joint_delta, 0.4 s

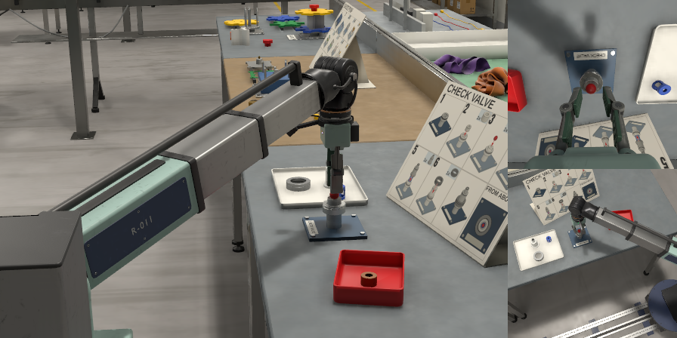R joints 41 101 165 165 0 -101 48, 632 -513 105, 0 0 -100, 100 1 0, 36. Torso joints 590. Base. Camera -1020 -263 673, 95 -5 -31, -6 -100 -2

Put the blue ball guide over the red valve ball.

R474498535534500502526510 B500500500
